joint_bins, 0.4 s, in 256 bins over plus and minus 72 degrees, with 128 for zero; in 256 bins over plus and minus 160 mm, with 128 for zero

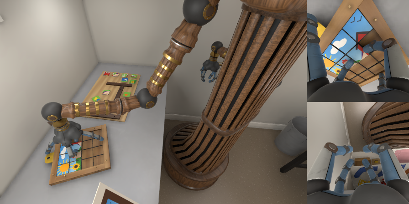R joints -1 -36 1 138 1 -102 -89, 265 -241 23, 0 0 -100, 1 100 0, 50, tips 0 -35 178, 35 0 179, 0 35 179, -35 0 179. L joints 79 24 -1 80 1 -104 86, 213 858 26, 0 0 -100, 96 -29 0, 47, tips 0 34 165, 136 0 165, 0 -32 163, -136 0 165. Torso joints 449. Base. Camera -362 755 785, 59 -41 -70, -56 -83 2

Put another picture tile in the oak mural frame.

128 128 128 128 128 128 128 64 128 128 128 128 128 128 128 128 128 128 128 128 130 129 125 132 129 124 129 69 128 128 128 134 128 123 128 126 130 122 128 124 128 128 128 128
